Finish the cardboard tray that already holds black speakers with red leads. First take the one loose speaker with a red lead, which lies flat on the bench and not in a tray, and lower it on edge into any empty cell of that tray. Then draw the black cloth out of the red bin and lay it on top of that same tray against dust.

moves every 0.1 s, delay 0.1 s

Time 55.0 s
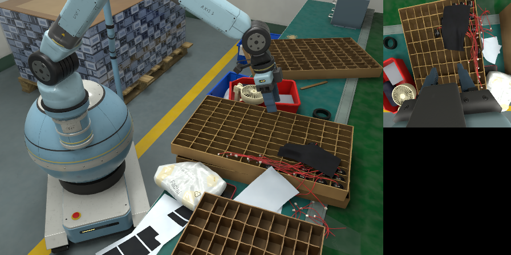C541 R569653454535593486464500407050e449554483

hold
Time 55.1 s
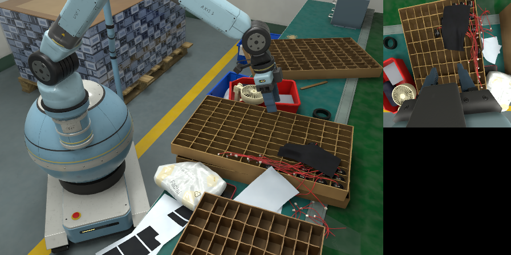C541 R569653454535593486464500407050e449554483

done
